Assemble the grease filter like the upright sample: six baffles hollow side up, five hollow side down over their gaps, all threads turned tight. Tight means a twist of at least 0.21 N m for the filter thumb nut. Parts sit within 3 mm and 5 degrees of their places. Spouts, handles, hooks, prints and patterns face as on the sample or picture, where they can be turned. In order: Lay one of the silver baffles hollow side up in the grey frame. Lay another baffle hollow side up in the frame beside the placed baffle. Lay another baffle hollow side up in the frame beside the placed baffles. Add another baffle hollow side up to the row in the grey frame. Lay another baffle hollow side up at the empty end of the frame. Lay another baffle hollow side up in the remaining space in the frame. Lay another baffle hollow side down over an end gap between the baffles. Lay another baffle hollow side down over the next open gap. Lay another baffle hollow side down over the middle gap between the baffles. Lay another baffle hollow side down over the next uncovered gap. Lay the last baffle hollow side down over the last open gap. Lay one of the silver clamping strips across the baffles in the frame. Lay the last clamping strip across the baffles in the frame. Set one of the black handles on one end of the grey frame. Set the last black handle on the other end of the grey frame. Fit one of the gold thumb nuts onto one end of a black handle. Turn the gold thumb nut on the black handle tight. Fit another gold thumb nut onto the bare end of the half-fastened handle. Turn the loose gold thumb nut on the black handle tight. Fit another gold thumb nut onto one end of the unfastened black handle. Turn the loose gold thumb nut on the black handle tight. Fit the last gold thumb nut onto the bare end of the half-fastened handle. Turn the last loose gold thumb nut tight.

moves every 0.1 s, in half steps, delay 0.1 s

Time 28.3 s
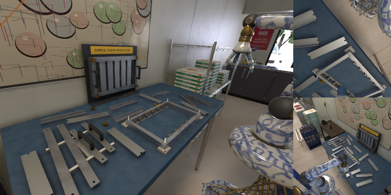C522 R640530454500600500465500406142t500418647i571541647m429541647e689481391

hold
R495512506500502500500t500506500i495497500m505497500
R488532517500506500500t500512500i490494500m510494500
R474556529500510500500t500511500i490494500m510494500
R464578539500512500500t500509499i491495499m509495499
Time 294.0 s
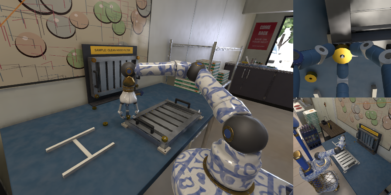C522 R482596405500600500504500400023t500480646i518510646m485510645e563529407

R500500500498614499500t500506498i493496496m504496498
R500500500498616499500t500507497i492495496m505496498
R500498500501614498500i492495496e496470483
R501498498501614498500
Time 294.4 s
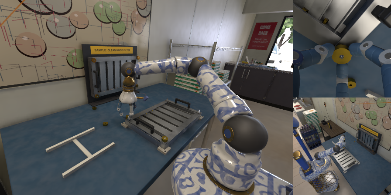C522 R482596406500600500427500431022t500480646i517509645m484509645e562523404

R501500498500614500500m505496497e496472483
R499498497500616500500t500507497
R499498497498618499500e493472481
R499498497498614499500
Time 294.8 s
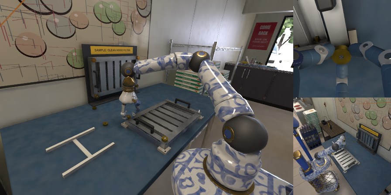C522 R482596406501600501400501510022t500480646i516509645m484509645e560516400

R499498497499614502500
R499498497500616500500e491470476
R499498497500616500500
R498500499500614500500i494495497m507494497e488474474
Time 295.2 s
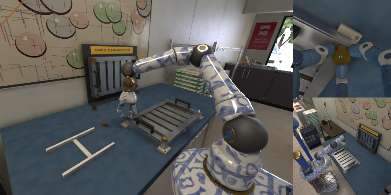C522 R483596406500600500442500582022t500480646i516509645m483509645e558510395

R498498496500614500500
R498498496500614500500e486474473
R498500496500614500500
R497500498500616500500e486478473
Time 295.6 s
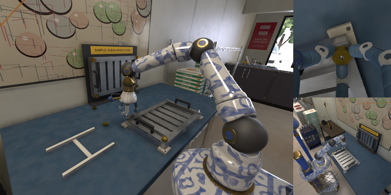C522 R483596406500600500523500597022t500481645i516510645m483510646e555504389

R497500498500614500500
R497500498500612500500
R497500498500610500500t500504498i496495497m506494497e484482473
R497500498500590500500t500501499i498498499m502498499
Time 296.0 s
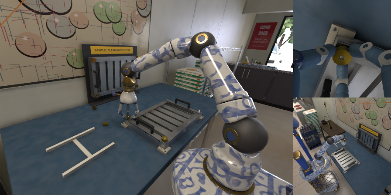C522 R483596406500600500588500547022t500481645i516510645m483510646e552500383

R497500498500562500500t500499500i499500500m499500500
R497500498500512500500t500498500i501500500m498500500
R498500499500462500500i501501500m498500500e507508511
R500500500500420500500t500498500
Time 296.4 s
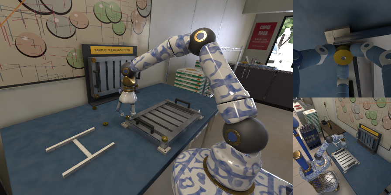C522 R482596405500600500598500520026t500480645i518512646m481512646e551499382

R500500500500394500500i500499499m499500500e517518529
R500500500501384503500
R502500501499380502500
R500500500500380500500e516526531
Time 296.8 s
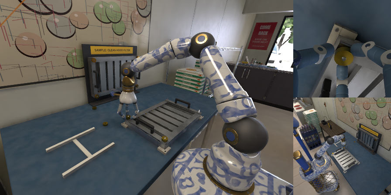C522 R482596405500600500556500583028t500479645i518512645m480511646e555503387

R498500499500382500500
R500500500500380500500t500499501i501501501e516530531
R500500500500382500500
R500500500499382502500e514530530
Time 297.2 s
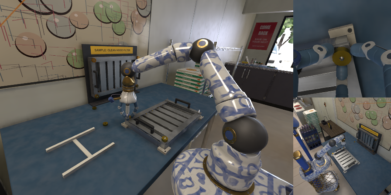C522 R482596405500600500472500596029t500478646i519512646m479512646e558509394

R500500500499382502500t500499500i501500500
R502500501500382500500t500498500i502500500m499501500e511532528
R500500500500380500500
R500500500500382500500e509534524
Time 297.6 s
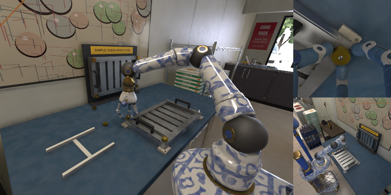C522 R482596405500600500404500529032t500476646i520512646m479512646e560516400

R500500500500382500500
R500500500500382500500e506534520
R500500500502382501500
R501500498502380501500e506534518
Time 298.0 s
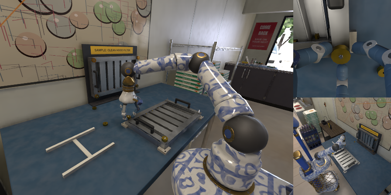C522 R482596405500600500411500454033t500476646i521512646m479512646e562523404

R501500498500382500500
R500502500500380500500
R500500500500382500500e501530514
R500500500500380500500
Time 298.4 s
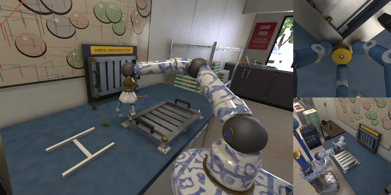C522 R482596405500600500480500402033t500476646i521512646m479513646e563529407

R500500500499382502500t500501500i499499500m501499500e500530512
R498500499499380502500t500507500i494496500m506496500
R500500500502386501500t500504500i498498500m503498500e499526509
R500500500502406501500t500503499i495497498m505497498
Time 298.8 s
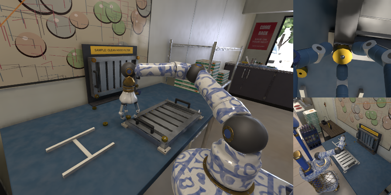C522 R482596405500600500562500422027t500479646i519511647m481511646e563535410

R500500500500432500500t500504498i492495496m507496497
R500500500500462500500t500505497i490494495m509495495
Rt500502499i494496497m505498498
Ri494495497
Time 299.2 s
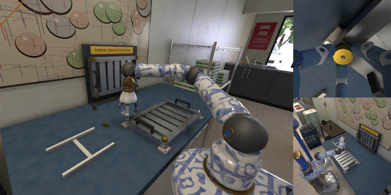C522 R482597405500600500589500454023t500482645i517511646m483509645e563537410

Rt500502499i493495496m506498497
R500498500500504500500t500506497i489493494m510496495
R500498500500524500500t500512494i482488489m518491490e500500500
R500498500500548500500t500516492i477485485m523489486
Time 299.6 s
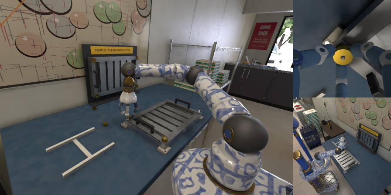C522 R482597405500600500587500451022t500482645i517511645m483509645e563537410

R500498500500576500500t500510496i483490491m515492492
R500498500500600500500t500510495i482491490e500480493
R500498500500610500500t500512494i479490488m517491490
R500498500498612499500t500515493i476488486m519490488e498476492
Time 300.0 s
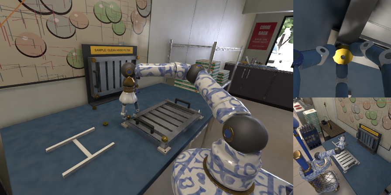C522 R482597405500600500544500410021t500482645i518509645m485508645e563532409

R500498500498612499500t500515492i475488485m520489487
R501498498500612500500e497474489
R501496498501612498500
R499496497498612499500e497474486
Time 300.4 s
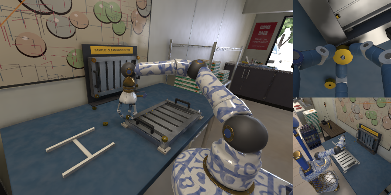C522 R482597406500600501463500407020t500482645i517509645m484507644e562527406

R499496497500610500500
R499496497500612500500e497472486
R499496497500612500500
R499496497500612500500
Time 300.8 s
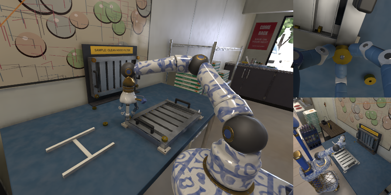C522 R482597406500600500407501463020t500481645i516509645m484507644e562520403

R498496496500612500500e494472480
R498496496499612502500
R498496496499612502500
R498496496500614500500e490470478
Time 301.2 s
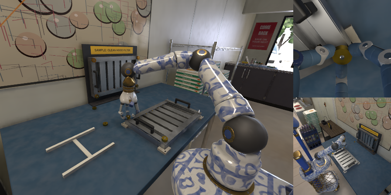C522 R483597406500600500410500543020t500481645i517508645m485509644e560514398

R496496495500614500500t500517491i475492485
R495496497499606502500m518486487
R498496499500574500500t500516492i476497487m518482486
R499496502500542500500t500513494i479502491m514478488e497492493
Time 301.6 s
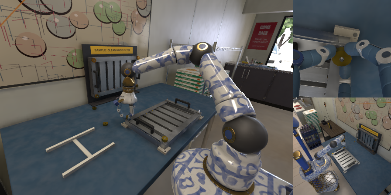C522 R482597405500600500466500594019t500483644i516502644m488515644e557508393

R499496502500524500500t500515492i475503488m515474485
R499496502499522502500i475504488m514473485
R499496502500522500500i474505488m514472485
R500496500500520500500i474506488m513471485
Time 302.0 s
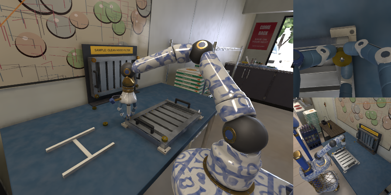C522 R482597405500600500485500599019t500483644i516501644m488515644e557508393

R500500500500494500500
Ri474508489m512470485
hold
Rt501516492i475508489m513470484
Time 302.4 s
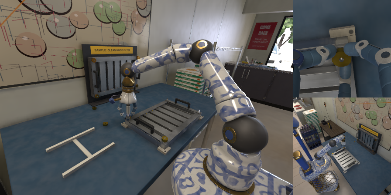C522 R482597405500600500483500599019t500482644i515503644m485514645e557508393

hold
Rt500510495i484503494m511482491
R503498499t500502499i497500499m503498499
R503496499t500499500i501500500m501502500
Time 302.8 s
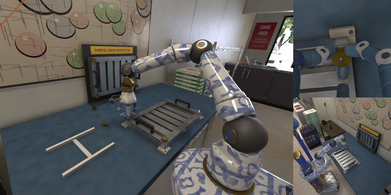C522 R482597405500600500483500599020t500482644i515504644m483512645e557508393

Rt500498500i501501500m500501500
R502494501t500498500i501501500m499501500
R500492500t500498500i501502500m498500500
R500486500i500501499
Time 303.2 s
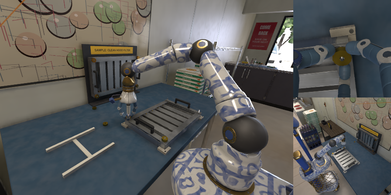C522 R482596405500600500484500599025t500480645i519504645m483515646e557507392

R500478500i499501499m500500499
R497470501500498500500t500497500i504504500m498501500
R488464500500492500500t500496501i505506502m496500501
R470468496500480500500t500495501i505507502m495500501e483510504
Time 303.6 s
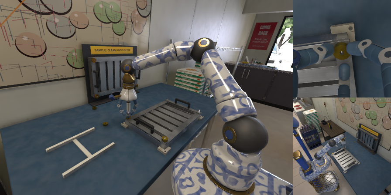C522 R481590405500600500482500598031t500477645i521508645m480515646e557505391

R441482492500460500500m496499501
R416498491500444500500t500497501i502503501
R398504486499432502500
R402514487501434503500m499500500
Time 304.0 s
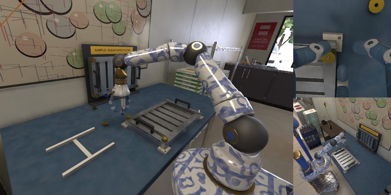C522 R468588404501600499452501588038t500473646i524513646m477514646e544515392

R419536490502444501500
R443554493502462501500i500501500e447556498
R472556497501480503500e475540506
R491542499e493522507
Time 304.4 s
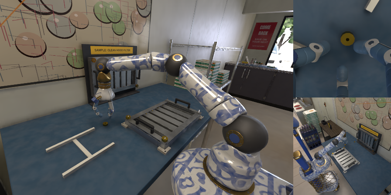C522 R452596402500600499424501565039t500472646i524513647m476514646e531526392

R500520500
hold
hold
R502514504
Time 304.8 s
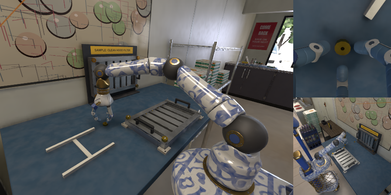C522 R452600402500600499423500564039t500472646i524514647m476514646e532527392

R502528508501500498500
R502534508
R501528503t500502500i498499500m502499500
R502516501t500508500i493496500m507496500
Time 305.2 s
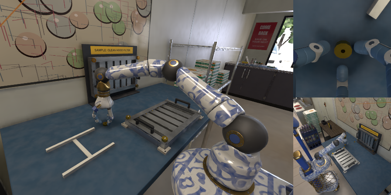C522 R452605403500600500423501564039t500472646i524514647m476514646e531530393

R500506500t500511500i490494500m510494500
R500502500t500511500i490494500m510494500
Rt500502499i496498498m503498498
Rt500504497i493495495m505496496
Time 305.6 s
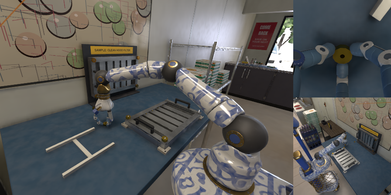C522 R452607403500600500423500564023t500481647i517511648m483510647e531530393

Rt500505496i492494494m507496495
Rt500506497i493495496
R500496500m506497497
R500486500i493495497
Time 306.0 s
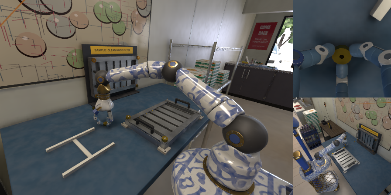C522 R452607403500600500423500564022t500480646i516510646m484509645e531530393

R500476500t500507497m506497497
R500472500i493494496
R500474500
R501484498
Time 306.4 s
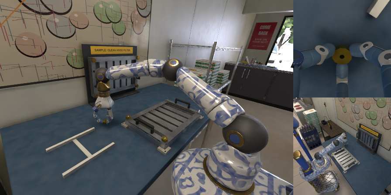C522 R452602403500600500423500564022t500481646i517510646m484509645e531527392

hold
R500498500
hold
R500494500t500507497i492493496m507496497
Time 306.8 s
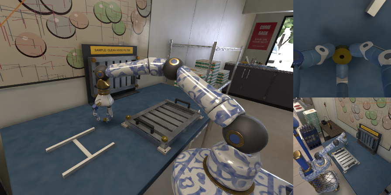C522 R452601403500600500423500564022t500481646i517510646m484509645e531527392

R504474500500498500500e508494502
R512450503
R540432511500492500500
R568432519500484500500
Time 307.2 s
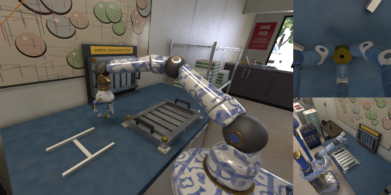C522 R456592404500600500422500562022t500480646i517509646m484509645e535522393

R596452527500478500500
R613478530498476499500e608462527
R619494531498474499500e614472525
R619498531498474499500e612476517
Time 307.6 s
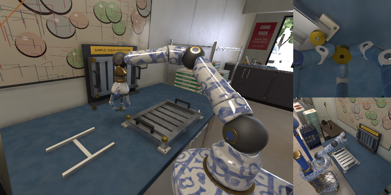C522 R478586410500600500412500548022t500480646i517509646m484509645e557513397

R620498530498474499500e608480508
R622500531498474499500e608484501
R621500532499474497500e605488494
R619500531499474497500e602494490
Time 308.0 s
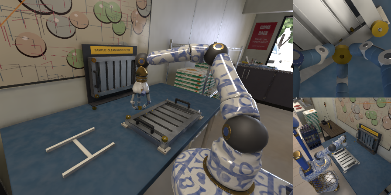C522 R504586416500600500405500530022t500480646i517509646m484509645e581509397

R620500530498474499500e603500486
R622500531498474499500e601504480
R619500531499474497500e595508476
R618500530499474497500e591512471
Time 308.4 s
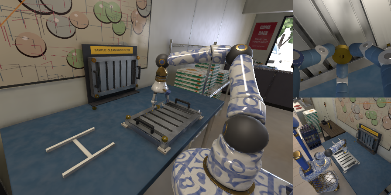C522 R529586422501600500401501511022t500480646i517509646m484509645e603510393

R620500530499474497500e588514467
R620500530498474499500e585518465
R618500530498474499500e579520464
R618500530499474497500t500508497i492493496m506495498e572524462
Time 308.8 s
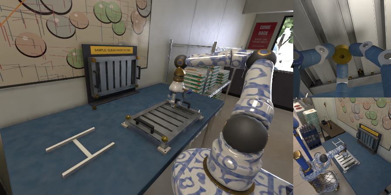C522 R555586428501600499400501492022t500480646i517509646m484509645e622513385

R619500531501476498500e566526461
R618500530501476498500e559526461
R614500528499476497500e553526464
R604504526499476497500e544526471
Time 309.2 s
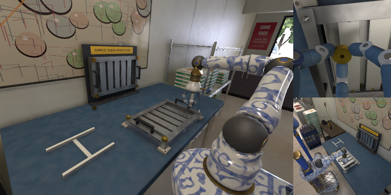C522 R581586434502600499404501473022t500480646i517509646m484509646e635519377

R575518520501484498500
R544528513501492498500
R516520505
R503508502501498498500
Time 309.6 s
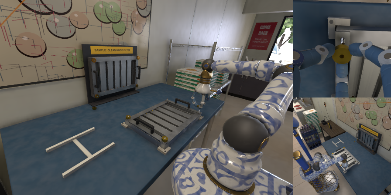C522 R592590437502600499406502466022t500480646i517509646m484509646e640524374

hold
hold
hold
R500502496
R502504492502500501500
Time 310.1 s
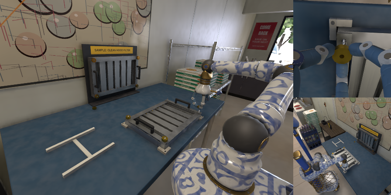C522 R592590437503600500406502465022t500480646i517509646m484509646e640524374

R502506492503500502500
R501508494503500502500
R502508497
R501508498
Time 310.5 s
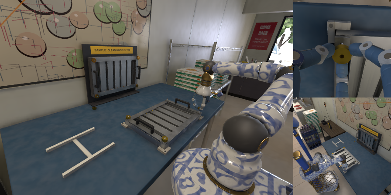C522 R592592436501600502406502465022t500480646i517509646m484509646e642524372

R500510500
R500510500
R500510500
R500510500
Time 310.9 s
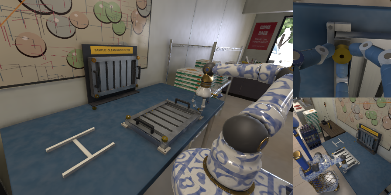C522 R592594436501600502406502465022t500480646i517509646m484509646e642525372

R500508500
R500506500
hold
R500500500
